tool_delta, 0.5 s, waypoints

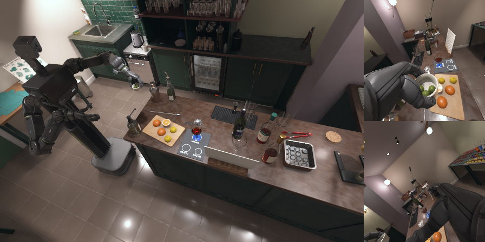R -596 699 679, 79 10 61, 61 0 -79, 81, tips 13 -23 96, 17 101 97, 3 102 98, -11 102 95, -23 96 79. L -397 755 915, 1 91 -41, -100 -1 -4, 46, tips 13 -10 104, 20 -69 105, 5 -69 105, -9 -36 47, -18 -35 43. Base. Camera 1141, -8 79 61, 99 10 0

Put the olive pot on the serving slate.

R500501500t500499500i500501500m500501500r500499500l499502497 L501500500500500500485t501487498i500507499m500506499r500500500l500500500 B520366583
